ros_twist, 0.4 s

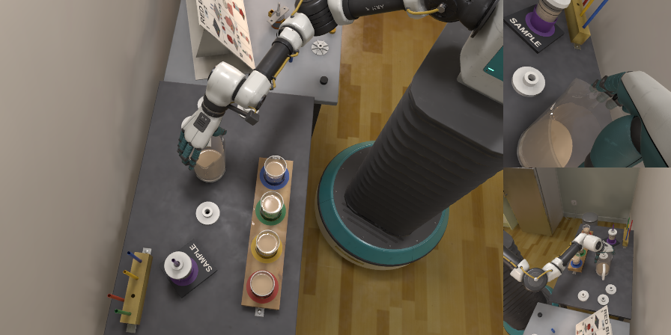R 461 -519 162, -1 -1 -100, 99 -14 -1, 96, tips 15 -19 121, 21 112 122, 4 107 124, -12 104 122, -28 101 104. Base. Camera 791 -155 1275, -30 -20 -93, -56 83 0

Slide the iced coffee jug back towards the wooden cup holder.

twist: {linear: {x: -0.002, y: 0.005, z: 0.000}, angular: {x: -0.01, y: -0.01, z: -0.67}}
gripper: {position: 0.096}
thumb: {thumb_x: 0.000, thumb_y: 0.000, thumb_z: 0.000}
index: {index_x: 0.000, index_y: 0.000, index_z: 0.000}
middle: {middle_x: 0.000, middle_y: 0.000, middle_z: 0.000}
ring: {ring_x: 0.000, ring_y: 0.000, ring_z: 0.000}
little: {little_x: 0.000, little_y: 0.000, little_z: 0.000}
cmd_vel: {linear: {x: 0.000, y: 0.000}, angular: {z: 0.000}}
